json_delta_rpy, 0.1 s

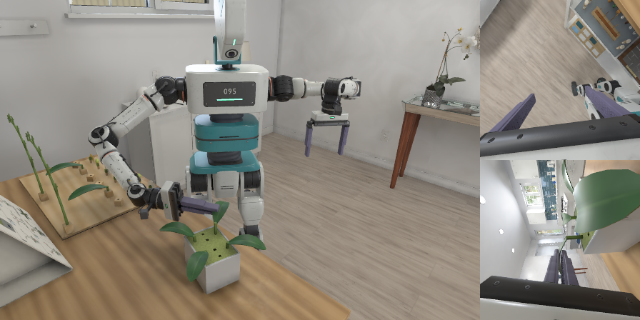R 529 -96 159, 39 92 -4, -20 4 -98, 6. L 278 360 218, 0 0 -100, 0 -100 0, 128. Base. Camera 1326 -162 713, -89 16 -43, 16 99 2

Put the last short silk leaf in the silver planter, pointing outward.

{"right": {"position": {"x": -0.1, "y": -0.3, "z": -2.7}, "grip": 0.00}}
